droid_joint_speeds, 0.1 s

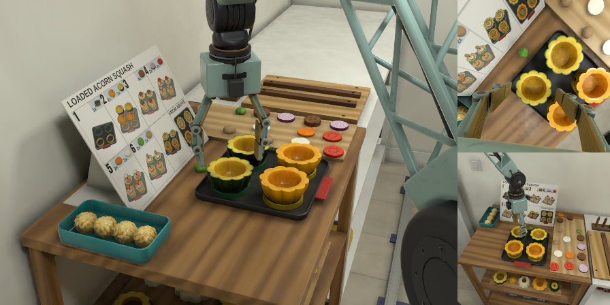R joints 76 47 101 0 32 5, 217 -774 98, 0 0 -100, -99 -15 0, 124. Torso joints 228. Base. Camera 299 347 713, -6 -88 -48, -100 7 0

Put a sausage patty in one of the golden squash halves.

[0.00, 0.01, -0.01, 0.00, 0.01, 0.00, 0.30, 0.000, 0.000, 0.000, 0.00]
